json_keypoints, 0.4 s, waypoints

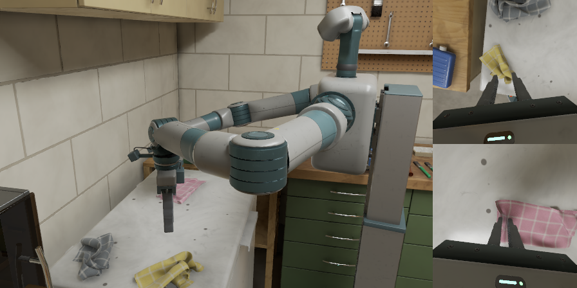R 672 92 14, 1 0 -100, 0 -100 0, 16. L 432 502 161, 0 0 -100, 50 -87 0, 39. Base. Camera -34 1243 665, 38 -87 -30, -91 -40 1
{"right": {"points": [671.4, 92.2, 133.8, 672.4, 109.8, 13.8, 672.4, 74.2, 13.8]}, "left": {"points": [432.1, 501.6, 280.9, 446.8, 475.8, 160.9, 417.4, 527.3, 160.9]}, "base": [0.0, 0.0, 0.000]}

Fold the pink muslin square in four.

{"right": {"points": [671.0, 91.9, 130.7, 671.9, 105.8, 10.6, 671.8, 77.3, 10.7]}, "left": {"points": [432.5, 501.6, 280.7, 447.1, 475.8, 160.8, 417.8, 527.3, 160.7]}, "base": [0.0, -0.1, 0.000]}
